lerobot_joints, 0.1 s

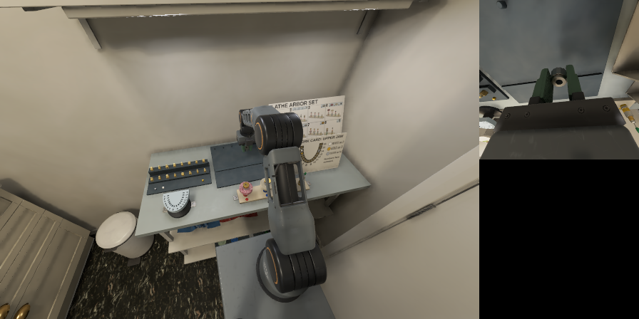R joints 4 41 81 0 57 -4, 597 -35 77, 1 0 -100, 0 -100 0, 26. Torso joints 488. Base. Camera 16 147 664, 65 -16 -75, -24 -97 0
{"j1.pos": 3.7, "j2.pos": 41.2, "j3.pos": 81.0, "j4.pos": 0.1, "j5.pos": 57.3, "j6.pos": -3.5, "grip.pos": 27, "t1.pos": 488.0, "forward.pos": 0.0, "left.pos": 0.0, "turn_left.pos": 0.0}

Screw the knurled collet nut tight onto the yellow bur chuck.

{"j1.pos": 7.6, "j2.pos": 34.2, "j3.pos": 90.7, "j4.pos": 0.0, "j5.pos": 54.9, "j6.pos": -7.4, "grip.pos": 0, "t1.pos": 488.0, "forward.pos": 0.0, "left.pos": 0.0, "turn_left.pos": 0.0}
